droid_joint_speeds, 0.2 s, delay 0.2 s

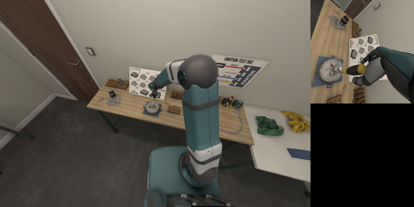R joints -20 28 112 2 -22, 588 193 289, 12 -20 -97, 79 61 -2, 34, tips 15 13 124, 15 81 125, 6 43 74. Torso joints 833. Base. Head 1 54. Camera 13 174 925, 59 1 -81, 2 -100 0

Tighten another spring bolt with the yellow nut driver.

[0.00, 0.03, 0.00, -0.02, 0.00, 0.63, 0.000, 0.000, 0.000, 0.000, 0.000, 0.000, 0.000, 0.000, 0.000, 0.000, 0.000, 0.000, 0.00, 0.00, 0.00]
